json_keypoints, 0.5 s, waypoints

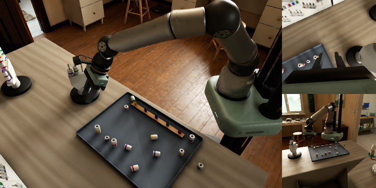R 690 91 149, 46 19 -87, 39 -92 0, 38. Base. Camera 531 684 743, -6 -70 -71, -100 8 1
{"arm": {"points": [635.2, 68.3, 253.2, 679.2, 117.9, 149.1, 701.8, 64.5, 149.4]}, "base": [0.0, 0.0, 0.000]}

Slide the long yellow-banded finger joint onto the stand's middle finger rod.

{"arm": {"points": [606.1, 141.1, 173.6, 650.0, 190.7, 69.4, 672.6, 137.2, 69.6]}, "base": [-0.1, 0.1, 0.000]}
